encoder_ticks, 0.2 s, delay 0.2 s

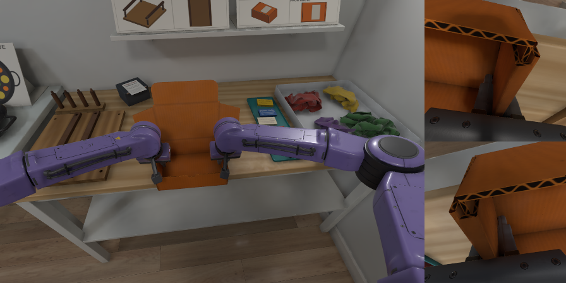R joints 89 33 80 95 -87 -84 92, 581 -102 840, 36 -1 -93, 1 100 0, 13. L joints 93 35 77 96 -87 -80 88, 589 118 848, 38 -1 -92, 2 100 0, 13. Torso joints 686. Base. Head -7 46. Camera 127 -8 1404, 70 -9 -71, -12 -99 0
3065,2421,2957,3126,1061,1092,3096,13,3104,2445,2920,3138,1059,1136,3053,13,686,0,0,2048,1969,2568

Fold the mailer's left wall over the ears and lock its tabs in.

3054,2424,2950,3127,1030,1110,3091,4,3092,2437,2917,3124,1047,1154,3048,10,685,0,0,2048,1967,2568
